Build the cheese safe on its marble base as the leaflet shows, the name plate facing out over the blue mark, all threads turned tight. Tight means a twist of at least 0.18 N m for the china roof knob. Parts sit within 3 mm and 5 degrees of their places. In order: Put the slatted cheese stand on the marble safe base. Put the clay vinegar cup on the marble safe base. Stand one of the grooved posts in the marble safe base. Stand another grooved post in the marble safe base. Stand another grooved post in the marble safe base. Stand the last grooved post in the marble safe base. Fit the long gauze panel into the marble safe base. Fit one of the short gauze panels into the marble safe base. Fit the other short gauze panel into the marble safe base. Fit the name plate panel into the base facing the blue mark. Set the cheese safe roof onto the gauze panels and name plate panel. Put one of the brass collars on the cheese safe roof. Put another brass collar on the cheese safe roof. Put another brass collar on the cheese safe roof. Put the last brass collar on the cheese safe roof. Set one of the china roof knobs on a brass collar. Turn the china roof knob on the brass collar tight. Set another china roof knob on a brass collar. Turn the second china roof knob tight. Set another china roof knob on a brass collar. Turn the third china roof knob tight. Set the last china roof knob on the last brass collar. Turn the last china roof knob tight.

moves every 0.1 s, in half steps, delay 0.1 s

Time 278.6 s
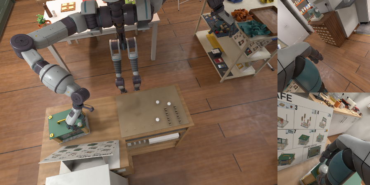C559 R391759350498600502435501424034t521531653i534585655m509585655e327662436 L648703496500600500404500528119t522514652i530370654m506370654e592645617

R499498503498400496500
R499498503498406496500e444510563
R497498499498418496500
R499498498500432496500e477488531
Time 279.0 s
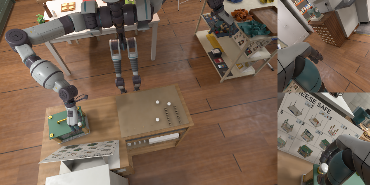C559 R391759350498600501500501400033t521531653i534584654m509585655e314663450 L647703496500600500404500528119t522514652i530370654m506370654e592645617

R500500500500438496500
R499496498500442496500
R497500499501446497500
R498498496499450498500
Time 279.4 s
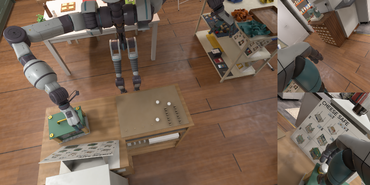C559 R391759351498600501544502410033t521531653i534584654m509585655e310662455 L648703496500600500404500528119t522514652i530370654m506370654e592645617

R498498496501452497500e492542502
R498498496501452497500e488564503
R497502499501446497500e493570499
R498500501501442497500e502562490
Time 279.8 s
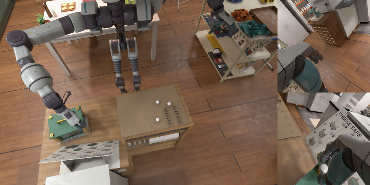C559 R391759350498600500573501432033t521531653i534584654m509585655e309669455 L648703496500600500404500528119t522514652i530370654m506370654e592645617

R498502501502440499500
R500500500502434499500
R502500499502424499500
R502502499502416499500e551520440
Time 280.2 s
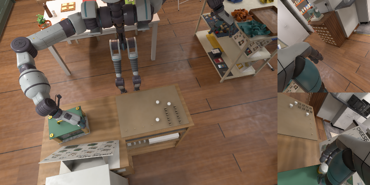C559 R390759350499600499596501473033t521531653i534584654m509585655e311680451 L647703496500600500404500528119t522514652i530370654m506370654e592645616

R501500497503406501500
R501498497503398501500e582510418
R504502498505394502500
R504498498504404503500e589502426
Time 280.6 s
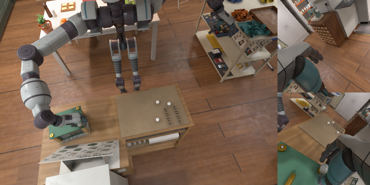C559 R390759350501600498591500542033t521531653i534584654m509585655e323684438 L647703496500600500404500528119t522514652i530370654m506370654e592645616

R504500498504442503500
R500498500504480503500
hold
hold
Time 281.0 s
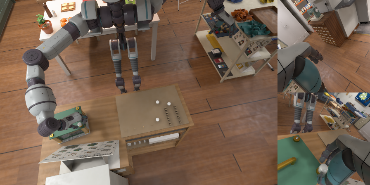C559 R391759350501600500570500571033t521531653i534584654m509585655e334684428 L648703495500600500404500528119t522514652i530370654m506370654e592645616

hold
Ri500501500
R501500497t500504500i500497500m500496500
R499498498498502501500t500505500i500496500m500495500
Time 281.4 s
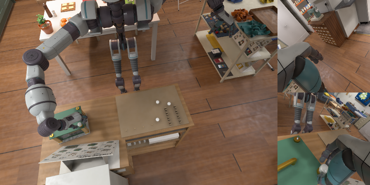C559 R391759350500600500571500571033t521531653i534585654m509585655e335684428 L648703496500600500404500528119t522514652i530370654m506370654e592645617

Rt500505500m500495500
R498500501500502500500t500504500i500496500m500495500
R502500499500506500500t500504500i500496500m500495500
R502500499500512500500t500499500i500496500m500499500
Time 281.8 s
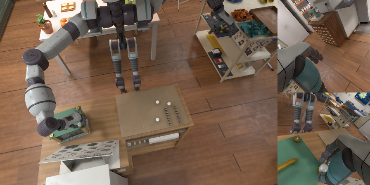C559 R390759350500600500572500570022t521536653i534580654m509579655e334684428 L647703496500600500404500528119t522514652i530370654m506370654e592645617

R500500500500524500500i500496500
R500502500500542500500t500502499i500501500m500498499
R498502501499568498500t501508498i499499499m500495498e442494546
R498500501499590498500t501513497i499497499m500494498
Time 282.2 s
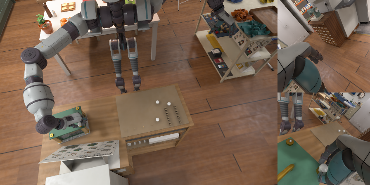C559 R391759350499600500586501550021t521536653i534578654m509578655e330685432 L648703496500600500404500528119t522514652i530370654m506370654e592645617

R499498503499600498500t502516496i499494498m500493497e419486577
R499498503497600499500i499493498
R501498502496590497500e441478566
R501498502496580497500
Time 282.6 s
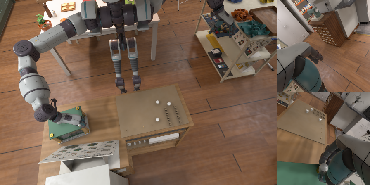C559 R390759350498600501598502482018t520538653i534577654m509577654e316681445 L647703496500600500404500528119t522514652i530370654m506370654e592645617

R501498502496572497500
R503498501496564497500
R503498501497558499500e484470523
R502498499497556499500
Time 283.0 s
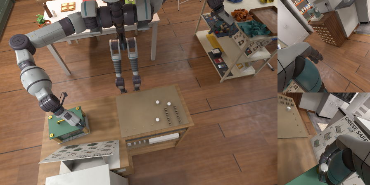C559 R390759350499600501577501436018t520538653i534577654m509577654e308677455 L647703496500600500404500528119t522514652i530370654m506370654e592645617

R503498501498556501500
R503498501498556501500e492512511
R502498499498556501500t504514497e493536508
R502498499498556501500e496544502
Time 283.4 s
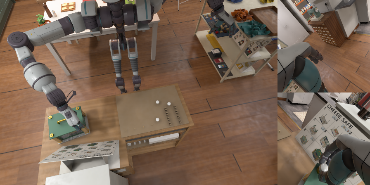C559 R390759350499600501545501411018t520538653i534577654m509577654e307674457 L648703496500600500404500528119t522514652i530370654m506370654e592645617

R502498499498566501500e506546490
R502498499498576501500
R504498498498584501500
R503500496499594503500
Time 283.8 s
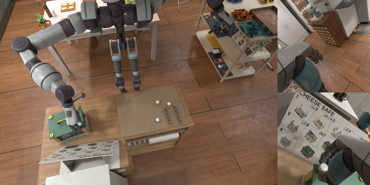C559 R390759350501600501496501400018t521538653i534577654m509577654e307682456 L647703496500600500404500528119t522514652i530370654m506370654e592645617

R503500496500600504500e557508430
R501500497500602504500
R501500497500584504500e563504434
R501500497500546504500
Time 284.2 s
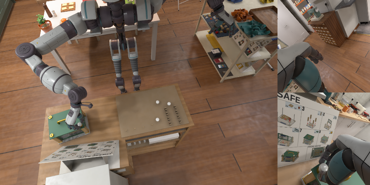C559 R391759350502600501432502427018t520538653i534577654m509577654e318685444 L648703496500600500404500528119t522514652i530370654m506370654e592645617

Rt506514496
hold
hold
Rt503508498i499497499m500496499
